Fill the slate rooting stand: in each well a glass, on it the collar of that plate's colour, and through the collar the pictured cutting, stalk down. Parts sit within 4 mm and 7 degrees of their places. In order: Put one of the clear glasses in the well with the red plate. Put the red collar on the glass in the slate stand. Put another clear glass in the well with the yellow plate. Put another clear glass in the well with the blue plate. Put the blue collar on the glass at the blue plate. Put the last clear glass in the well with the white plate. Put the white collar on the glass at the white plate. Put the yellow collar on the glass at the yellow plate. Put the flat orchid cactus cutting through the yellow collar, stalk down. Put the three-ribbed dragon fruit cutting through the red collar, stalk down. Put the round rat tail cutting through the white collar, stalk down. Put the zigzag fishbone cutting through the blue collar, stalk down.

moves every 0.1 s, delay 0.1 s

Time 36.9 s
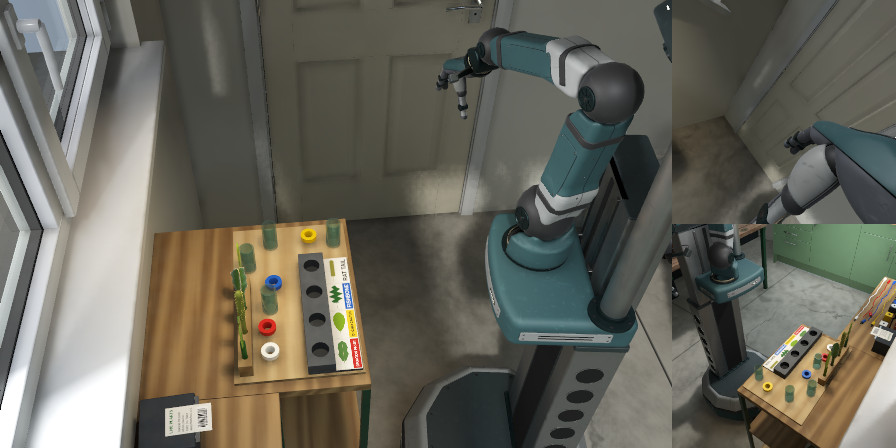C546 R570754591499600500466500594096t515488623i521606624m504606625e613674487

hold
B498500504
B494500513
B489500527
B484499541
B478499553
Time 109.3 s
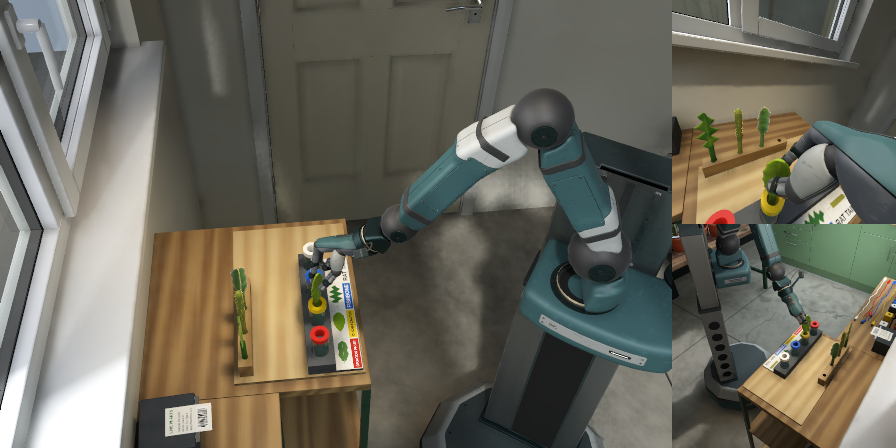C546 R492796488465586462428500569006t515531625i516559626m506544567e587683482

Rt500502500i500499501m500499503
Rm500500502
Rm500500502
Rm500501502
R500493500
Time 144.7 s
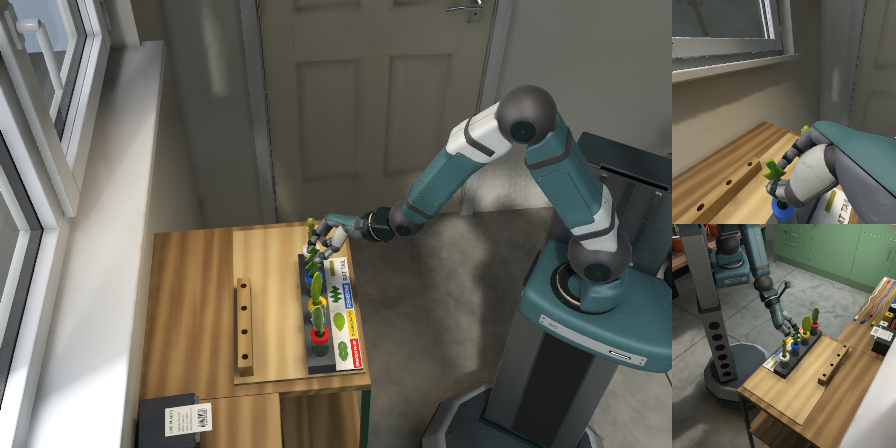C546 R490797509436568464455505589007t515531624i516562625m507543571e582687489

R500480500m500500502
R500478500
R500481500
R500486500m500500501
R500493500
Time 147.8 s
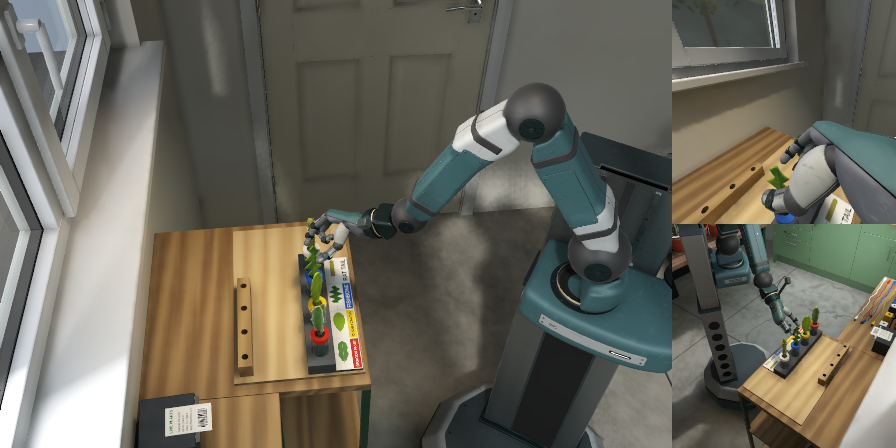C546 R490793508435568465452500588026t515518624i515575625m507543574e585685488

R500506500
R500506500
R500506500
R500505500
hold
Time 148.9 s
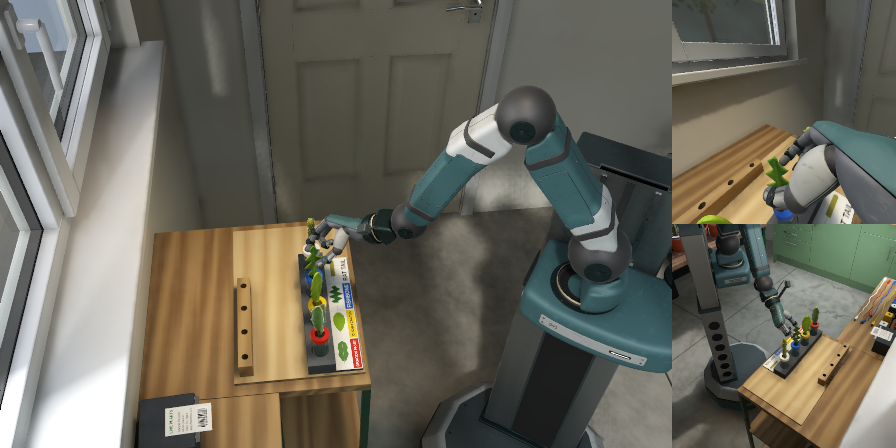C546 R490797508435568465452500588021t515522624i515571625m507543574e582687489

Ri500495500
Rt500503500i500495500
Rt500504500i500495500
Ri500495500
Rt500504500i501495500
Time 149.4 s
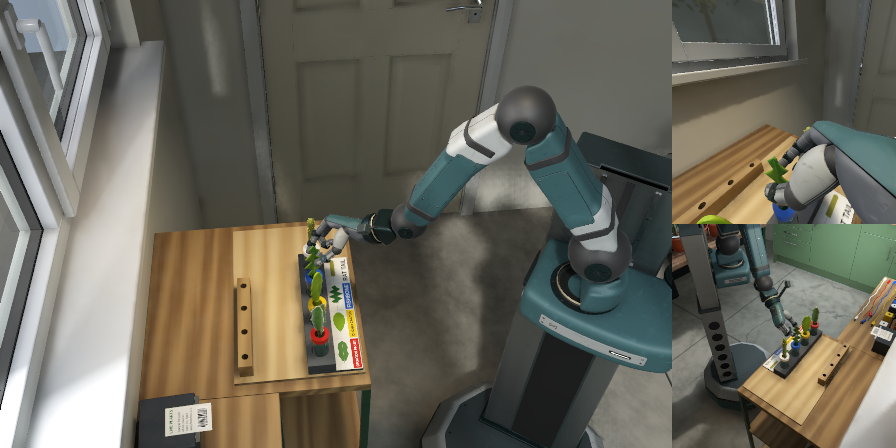C546 R490797508435568465452500588012t515527624i515564626m507543574e582687489

Rt500504500i501494500
Rt500504500i501494500
Rt500504500i500494500
Rt500504500i501494500
Rt500504500i501494500
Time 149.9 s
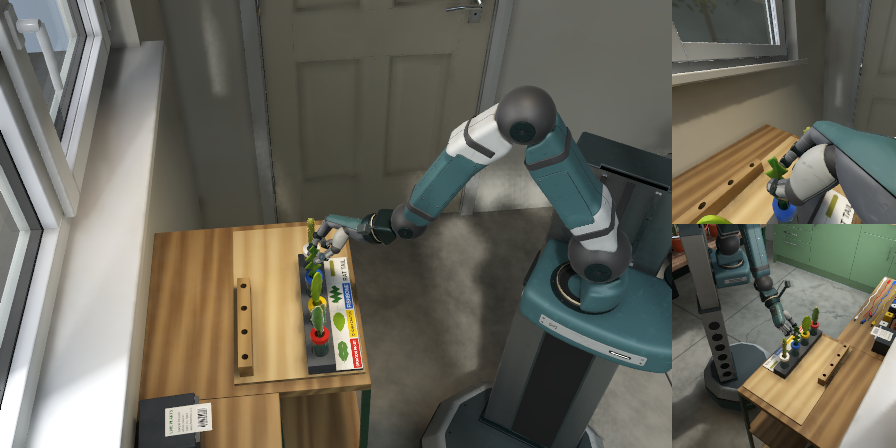C546 R490797508435568465452500588002t515532624i516556626m507543574e582687489

Rt500504500
Rt500504500i500497499
R500499500t500504500
R500497500t500503499i500497499
R500496500t500507498i501494498m500500497
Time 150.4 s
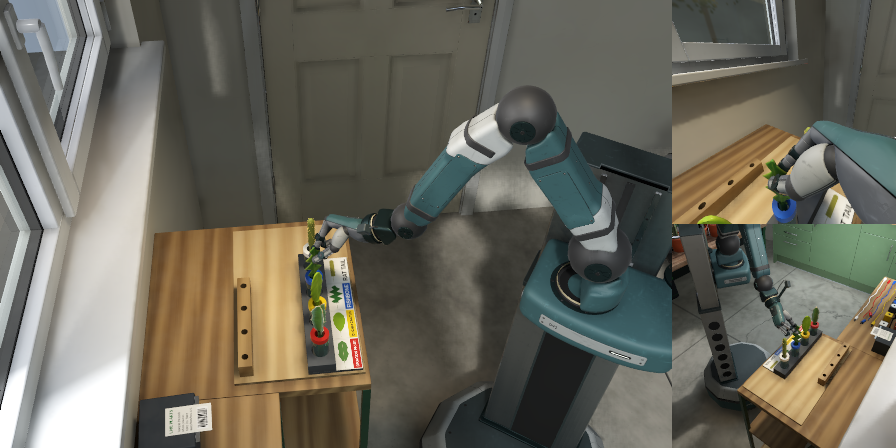C546 R490796508435568465452500588000t515536625i517550625m507543574e582687489

R500496500
R500496500t500510497i501493497m500500497
R500496500m500500497
R501495500t501509498m500500497
R500495500
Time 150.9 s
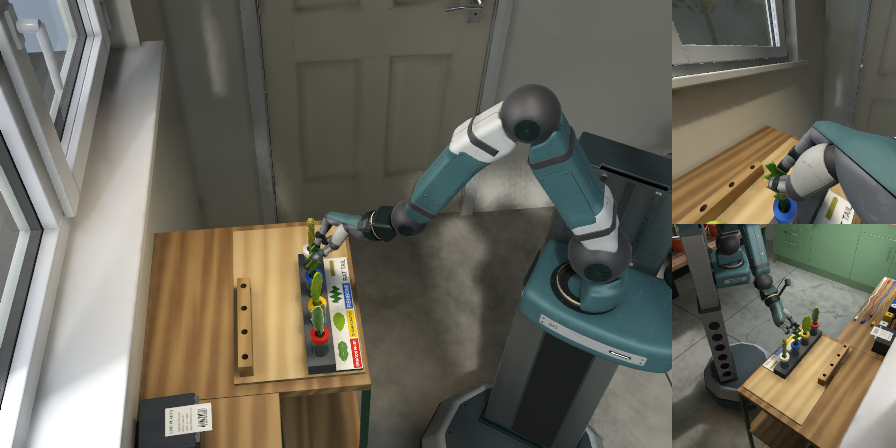C546 R490794508435568465452500588000t515536625i517547624m507543570e583686489

R500497500i501495498m500500497
hold
hold
R500501500m500501498
R500502501499501500500
R500502501498501499500
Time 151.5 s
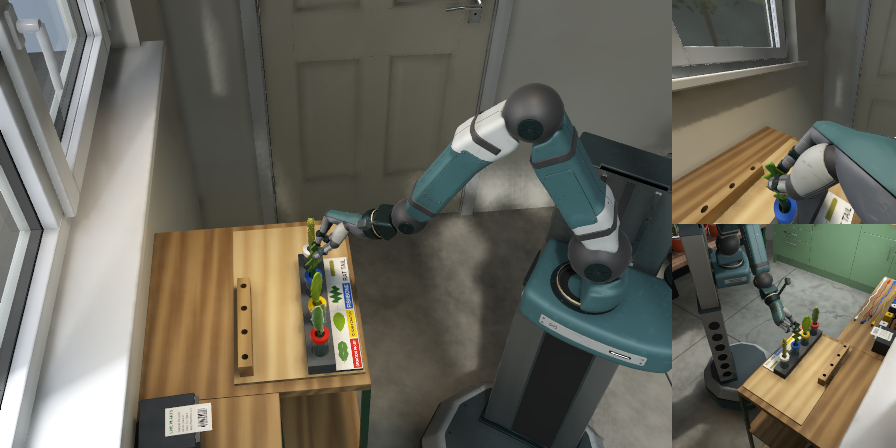C546 R490793508435568465452500588000t515535625i517547624m507543567e584685488

R500502501497501499500
R500502501498502499500
R500502501498501499500
R500502501498501499500t502510497i501496499m500500499
R500502501498502499500
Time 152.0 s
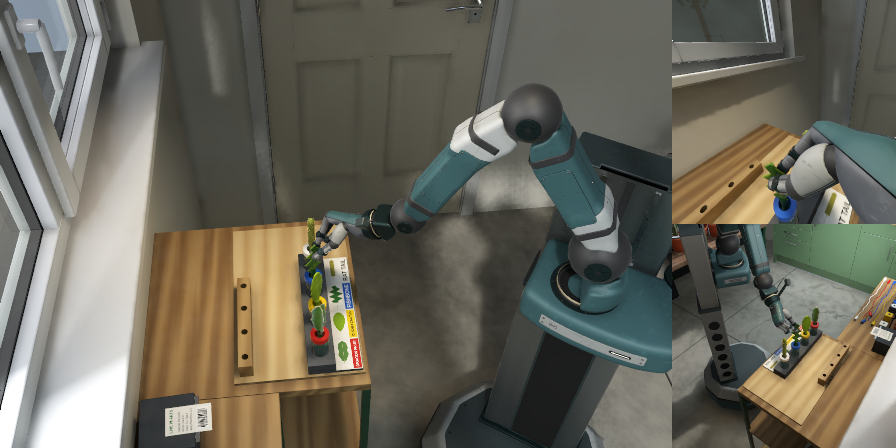C546 R490795508436567464455505589000t515535625i517547624m507544565e584686489

R500502501498502499500
R500503501498501499500
R500504501
R500505501
hold
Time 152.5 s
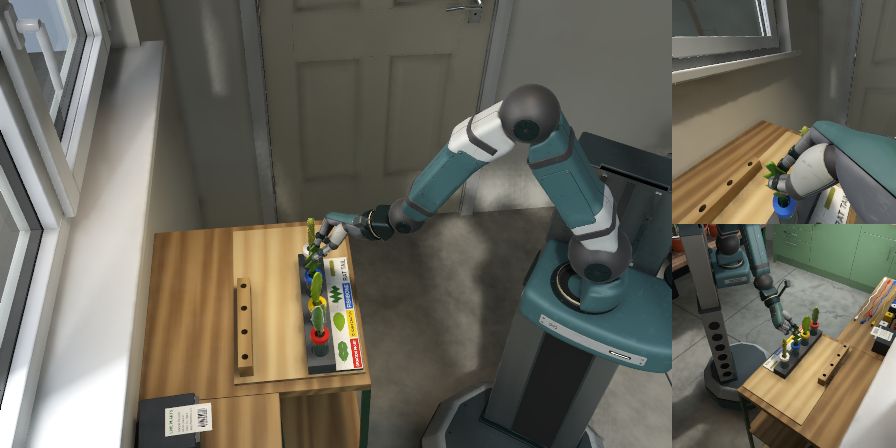C546 R490796509436567463457508590000t515536625i518549625m507544564e583686489

hold
hold
Rt501505499i500497499
Rt501500500i500501500
Rt500498500i500502501
Rt500496500i500504501
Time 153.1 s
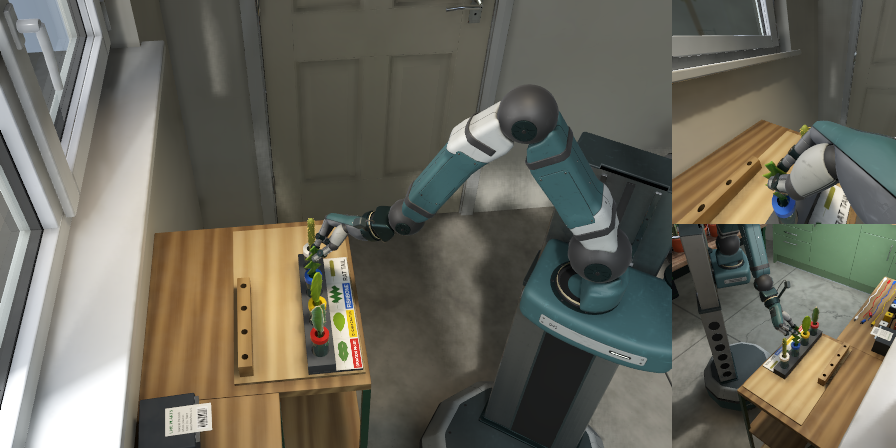C546 R490797509436567463457508590000t516535625i518549625m507544564e582687489

Rt500491499i499514501m500499502
Rt500489499i497522501m500499506
Rt499495500i497514500m500499507
Rt499502500i498505499m500500503
Ri500497499m500500502
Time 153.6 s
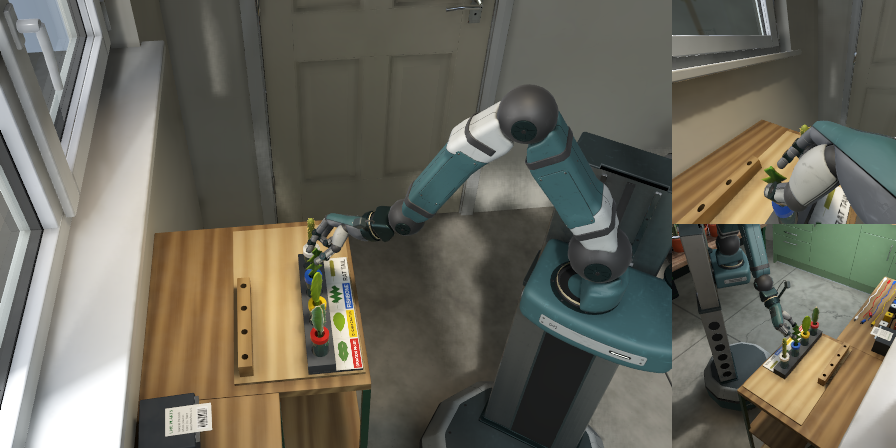C546 R490797509436567463457508590014t515526624i515567626m507543570e582687489

Rt500504500m500500502
R500496500i500498500
R500490500m499500502
R500483500m499500502
R500478500
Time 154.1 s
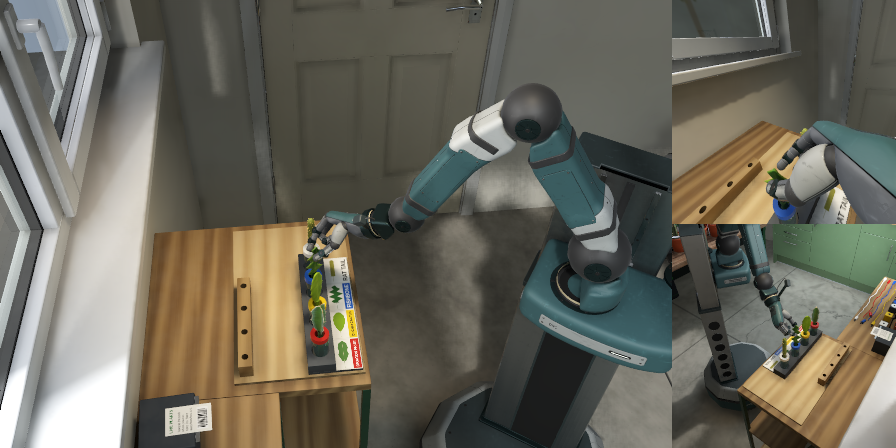C546 R490794509436567463457508590008t515530625i515563625m506543572e584686489

R500478500
R500483499m500501501
R500490499
hold
hold
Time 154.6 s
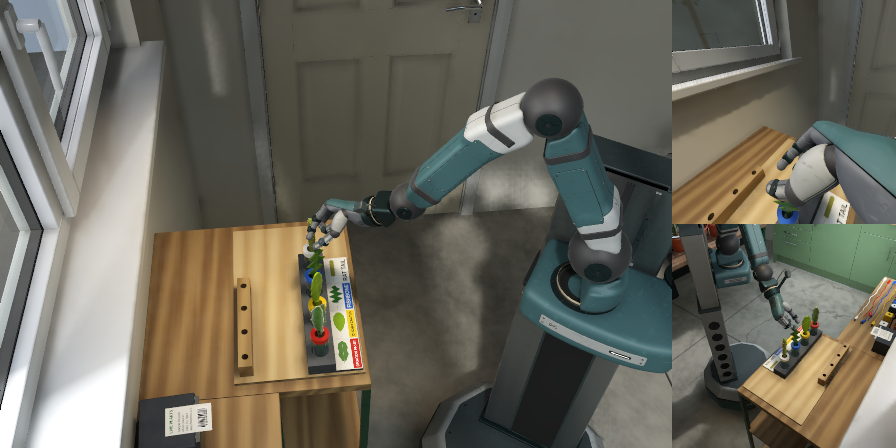C546 R490786509436567463457508590008t515530625i515563625m506544574e591682487

R500500500
hold
Rt500489500i500512500
Rt500488500
hold
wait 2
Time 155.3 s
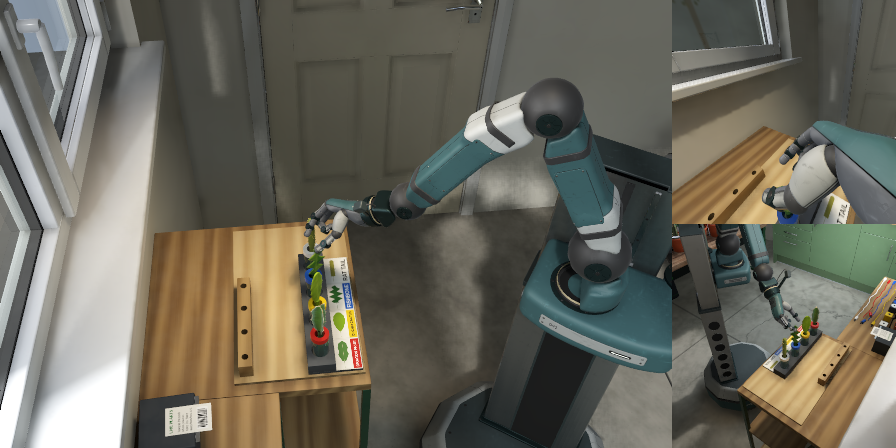C546 R490786509436567463457508590024t515520625i516574626m506544574e591682487

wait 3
R501501500501500501500
R503502499503498502500
R504503498504498502500
R503504498503498501500
R502505498503498501500
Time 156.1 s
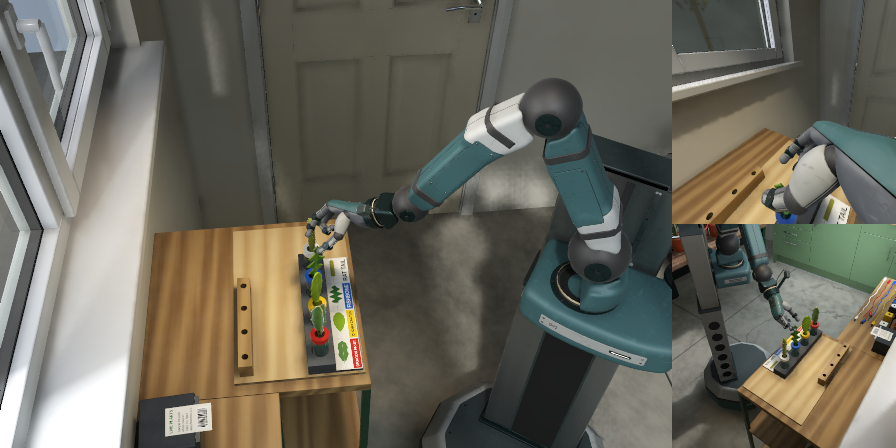C546 R491786508435567464455504589026t515518625i515575626m506544574e591682487

R502505498503498501500
R502505499502499501500
R501505500
R500506500
R500506500
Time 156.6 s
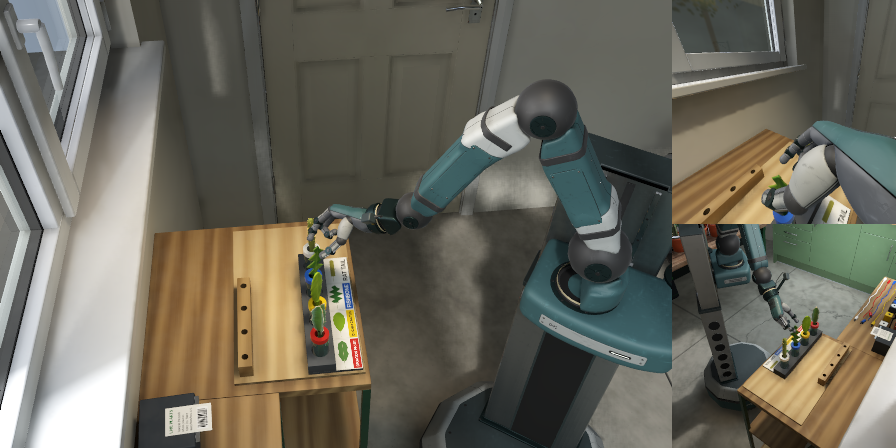C546 R492789508435567465453500588026t515518625i515575626m506544574e589683487

R500506500
R500506500
R500505500
R500505500
R501506500
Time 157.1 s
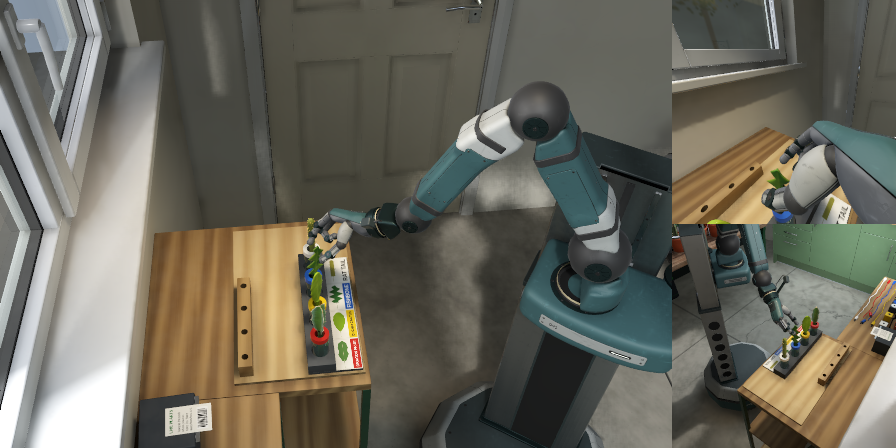C546 R492792508435567465453500588026t515518625i515575626m506544574e586684488

R500506500
R500506500
R500506500
R500506500
R500505500
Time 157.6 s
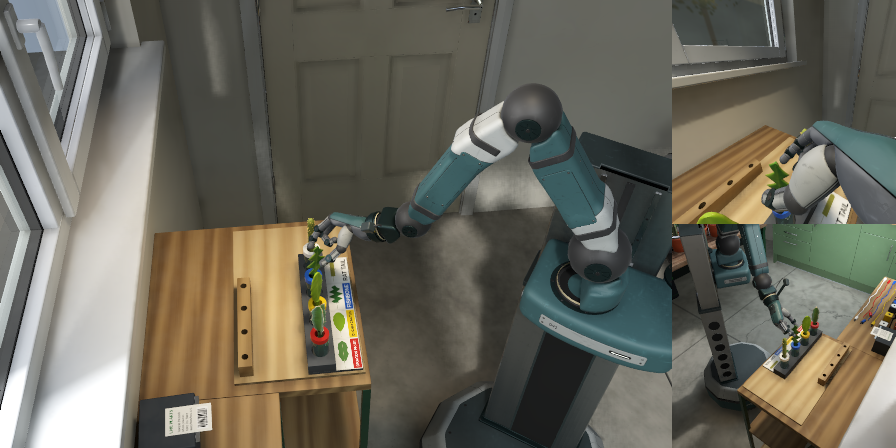C546 R492796508435567465453500588026t515518625i515575626m506544574e583686489

R500503500
hold
hold
Rt500507500i499495500
hold
Rt500507500i500495500
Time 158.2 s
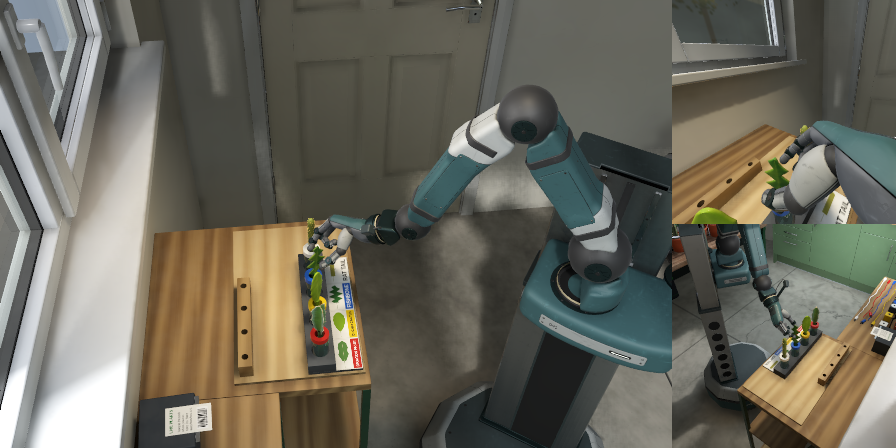C546 R492797508435567465453500588025t515519625i515574626m506544574e582687489

Rt500505500i500494500
Rt500505500i500494500
Rt500505500i500494500
Rt500505500i500494500
Rt500505500i501494500
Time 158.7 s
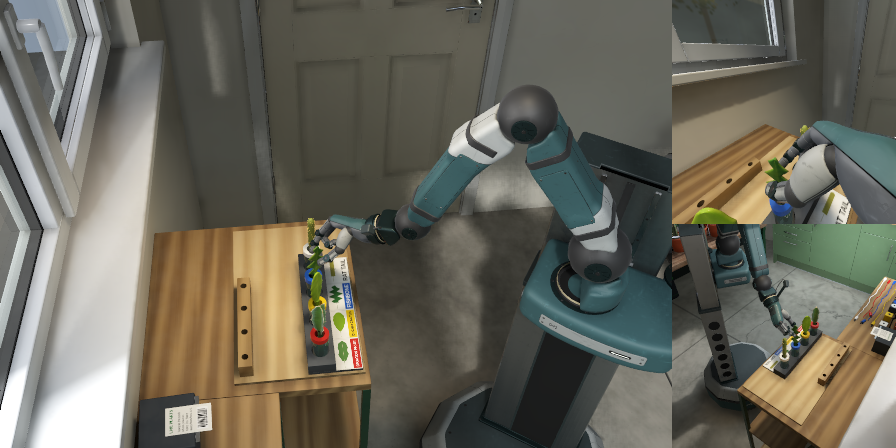C546 R492797508435567465453500588012t515528625i515567626m506544574e582687489

Rt500505500i501494500
Rt500505500i501494500
Rt500505500i500494500
Rt500505500i500494500
Rt500505500i501493500
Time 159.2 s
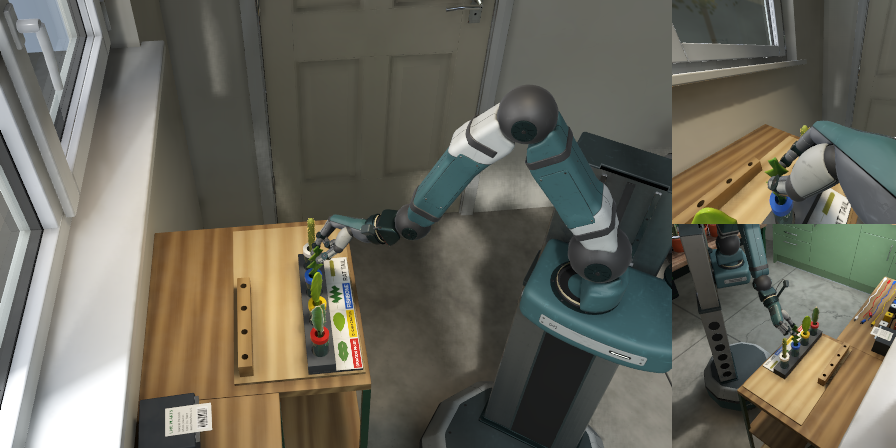C546 R492797508435567465453500588000t515536625i516557626m506544574e582687489

Rt500506499i501495499
Rt500504499i501495499
R499496500t500508497i501492497m500500497
R499491500499500498500i501494498
R498489500498500497500t501509497i501492497m500500497
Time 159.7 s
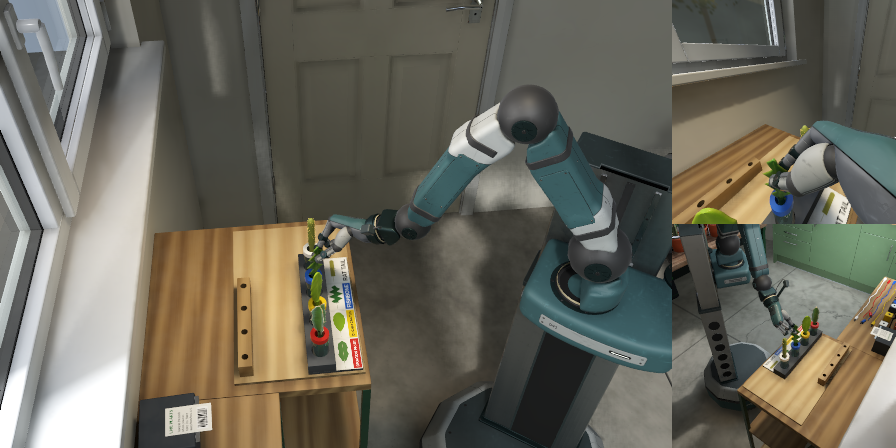C546 R492796508435567465453500588000t515539625i517552626m506544574e583687489

R496490501498500497500m500500497
R495489501498500496500
R496487501498500496500m500500497
R498481501
R499476501500500499500m500500497
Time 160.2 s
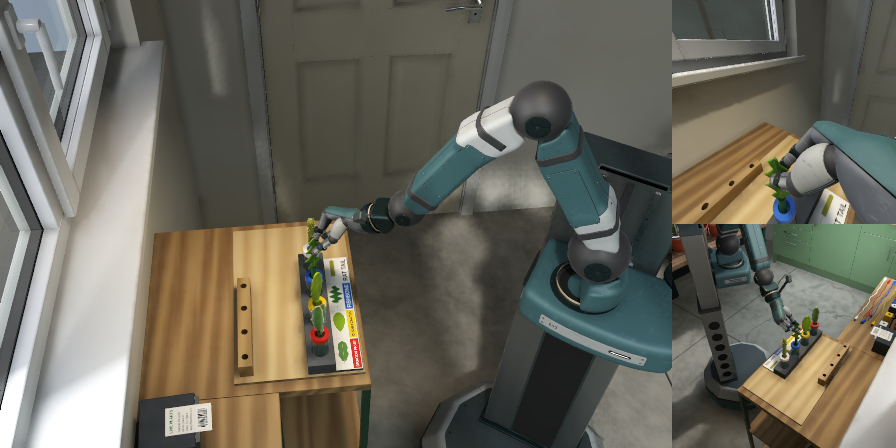C546 R490791508439570463453506588000t515540624i516552626m506544569e588683487

R500473500
R500473500m500500497
R500475500
R500478500
R499486499
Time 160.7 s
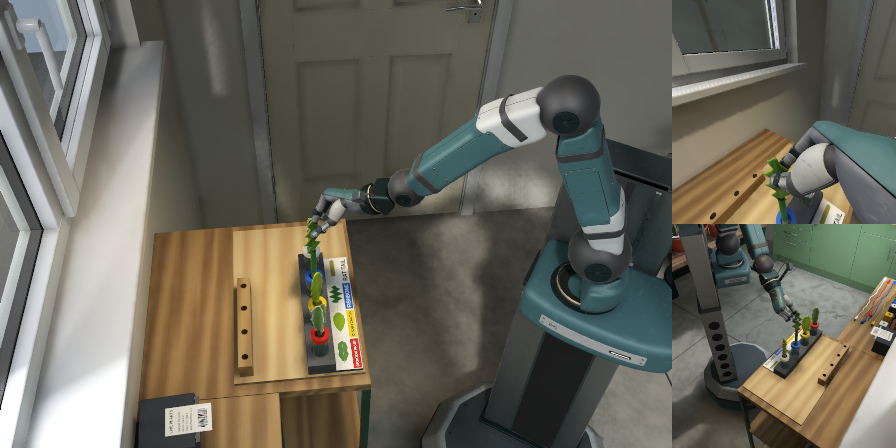C546 R490777508440571463454507588000t515540624i516552626m506544565e597679485

hold
R500500500
hold
hold
hold
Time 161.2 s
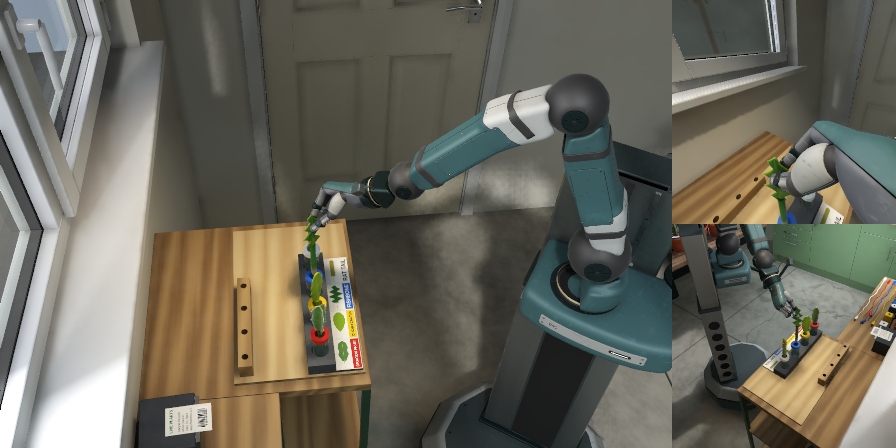C546 R490773508440571463453507588000t515540624i516552626m506544565e600678484

R500503499501499500500
R500506499503498500500
R499508500
R499510500501499501500
R500514500
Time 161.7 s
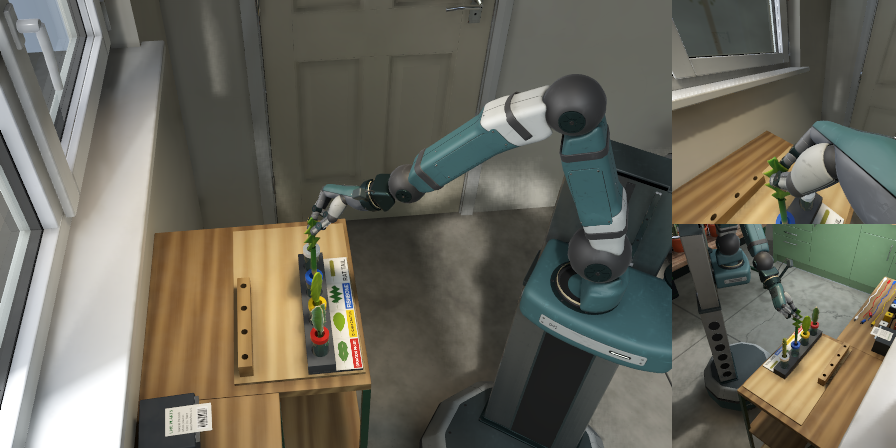C546 R490775508441572464452504588000t515540624i516552626m506544565e598678484

R500517500500500500500
R500522500
R500528500
R500530500
R501529500
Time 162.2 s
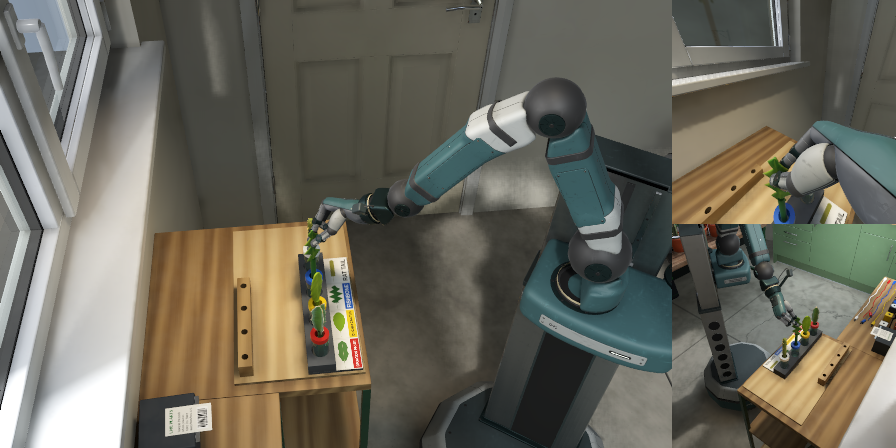C546 R490785508440572464452504587000t515540624i516552626m506544565e590682487

R501523500
R500516500
R500508500
hold
hold
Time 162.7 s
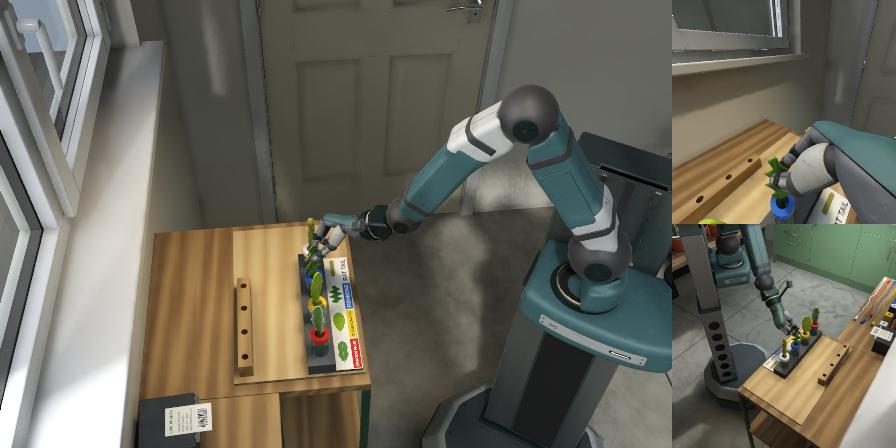C546 R490797508440572464452504587000t515540624i516552626m506544565e583686489

Rt501504499i501496499
R500501501t500501500i500499500
Rt500498500i500502500
Rt500496500i500504500
Rt500492499i499511500m500500502
Rt500492500i498514500m500499506
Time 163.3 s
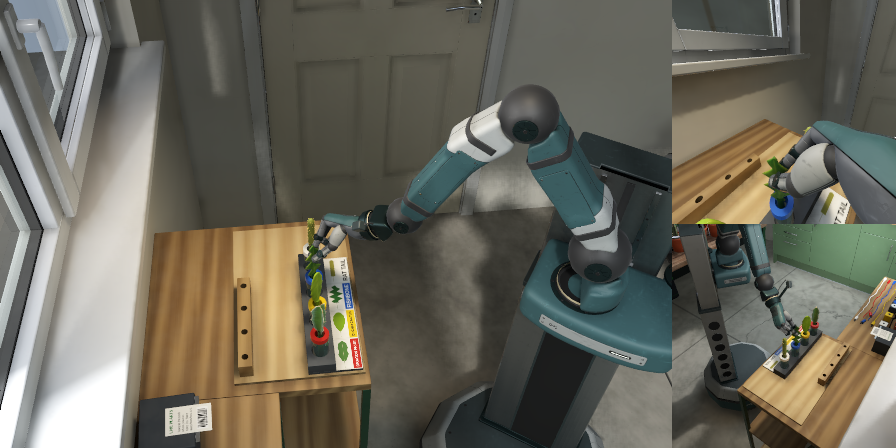C546 R490797508440572464452504587000t516537625i517552626m506544565e583687489

Rt500496500i499509499m500500506
Ri500502499m500500505
Rt500501500i500498500m500500503
Rm500500502
R500496500m500500502
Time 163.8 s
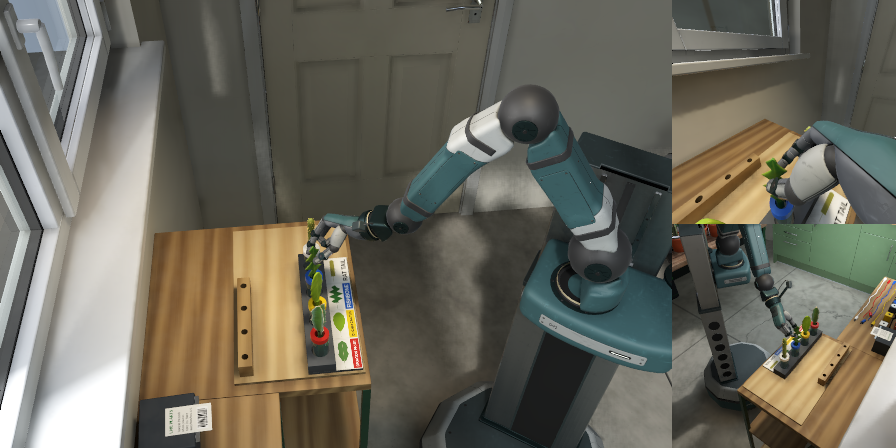C546 R490797508440572464452504587007t516531625i516563626m506544571e583687489

R500489500m500500502
R500483499
R500478499
R500479500
R500483500
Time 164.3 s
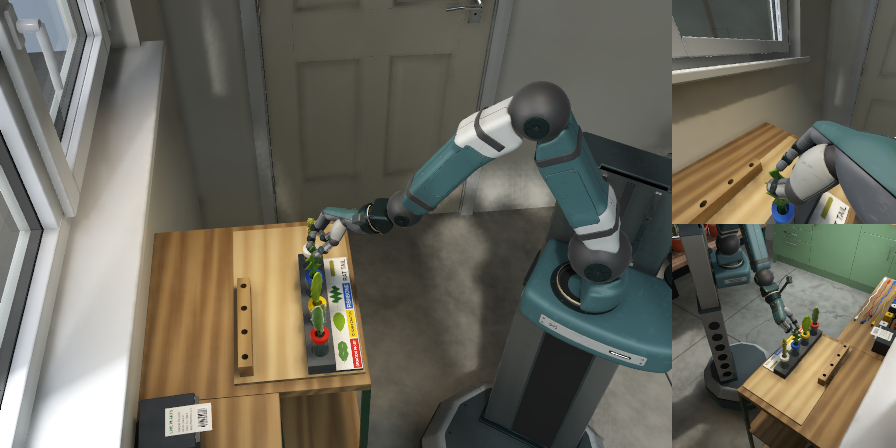C546 R490791508440572464452504587005t515532624i516561626m506543574e587683488

R500490500
hold
R500499500
hold
hold
